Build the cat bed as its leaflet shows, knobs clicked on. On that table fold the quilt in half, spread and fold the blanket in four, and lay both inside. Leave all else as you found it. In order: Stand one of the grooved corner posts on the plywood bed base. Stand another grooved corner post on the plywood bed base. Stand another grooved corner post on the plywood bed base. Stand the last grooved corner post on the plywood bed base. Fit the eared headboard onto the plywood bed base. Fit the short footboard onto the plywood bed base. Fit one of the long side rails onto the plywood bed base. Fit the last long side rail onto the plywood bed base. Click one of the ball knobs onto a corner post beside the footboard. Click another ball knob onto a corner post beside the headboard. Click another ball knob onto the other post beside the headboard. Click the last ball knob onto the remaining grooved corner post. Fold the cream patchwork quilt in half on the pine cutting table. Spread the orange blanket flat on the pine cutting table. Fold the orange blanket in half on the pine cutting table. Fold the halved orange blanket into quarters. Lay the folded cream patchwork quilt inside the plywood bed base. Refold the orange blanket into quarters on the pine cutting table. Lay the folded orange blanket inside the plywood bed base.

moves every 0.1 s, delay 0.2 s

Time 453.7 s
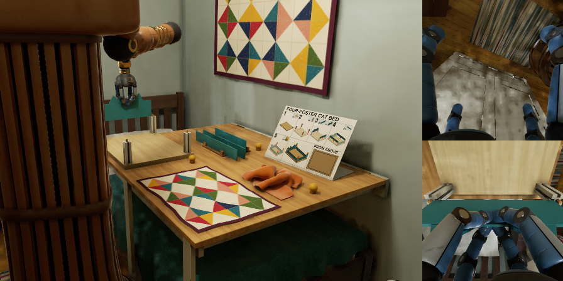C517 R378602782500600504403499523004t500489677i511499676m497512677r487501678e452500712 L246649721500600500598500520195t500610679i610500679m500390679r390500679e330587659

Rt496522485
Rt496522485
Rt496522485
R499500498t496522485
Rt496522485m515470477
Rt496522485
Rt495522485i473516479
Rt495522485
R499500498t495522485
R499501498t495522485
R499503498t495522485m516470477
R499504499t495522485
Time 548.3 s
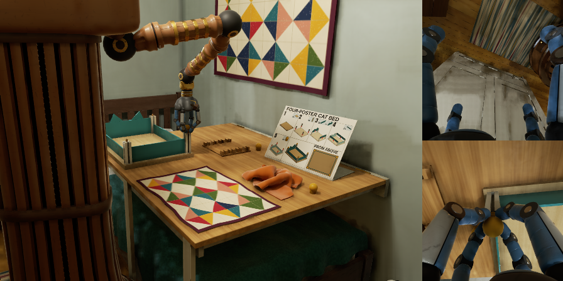C517 R472621708500600500405501532022t500481677i520500676m501522676r479499676e519490639 L246649721500600500598500520195t500610679i610500679m500390679r390500679e329586660

Rt500499499i501500499m500502499r499500499
Rt500498500i502500500m500502500r498500500
R499501499t500489501i510500501m500510501r490501501
Rt500488502i513501503m499513503r486501503
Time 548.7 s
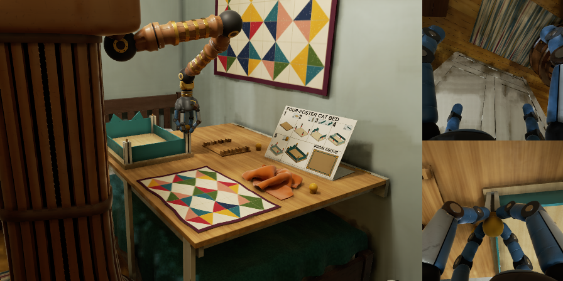C517 R472622708500600500405500532027t500478676i523500676m501524676r477499676e519490639 L246649721500600500598500520195t500610679i610500679m500390679r390500679e329586660

Ri512501503m499514503r485501503
Rt500496501i505500502m499508502r492501502
Rm500500501r499500501
Rm500497500r502500500
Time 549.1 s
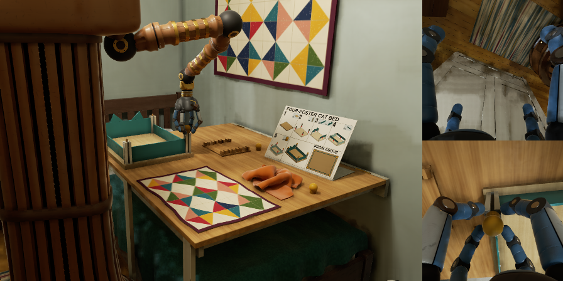C517 R472622708500600500405500532051t500467678i535500678m500537678r464500678e519490639 L246649721500600500598500520195t500610679i610500679m500390679r390500679e329586660

hold
hold
R500493499r501500500
R500484499e497485498
